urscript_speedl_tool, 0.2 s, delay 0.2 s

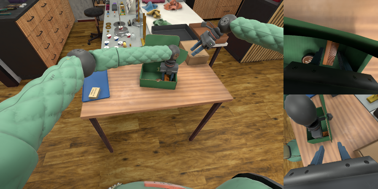R 319 465 729, -59 80 7, 12 0 99, 44. L 176 651 679, 0 100 -1, 99 0 -13, 47. Head -5 50. Camera 666, 0 77 63, 100 0 0

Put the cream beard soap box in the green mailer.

speedl(in_tool([0.000, 0.000, 0.000, 0.00, 0.00, 0.00]), a=5) # right
rq_move(153) # right
speedl(in_tool([-0.004, -0.001, -0.089, 0.00, 0.00, 0.00]), a=5) # left
rq_move(145) # left
set_head([0.00, 0.00])
